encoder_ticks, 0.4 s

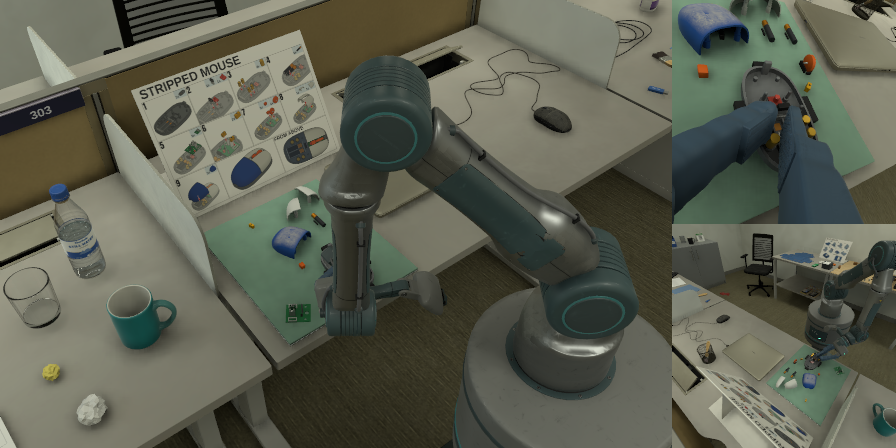R joints -50 40 139 -94 59 -11, 422 141 40, 70 -49 -52, -49 -86 15, 9. Torso joints 84. Base. Camera -283 645 981, 60 -41 -69, -58 -81 -3
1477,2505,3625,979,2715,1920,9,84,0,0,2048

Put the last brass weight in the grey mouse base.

1476,2513,3624,973,2716,1931,8,84,0,0,2048
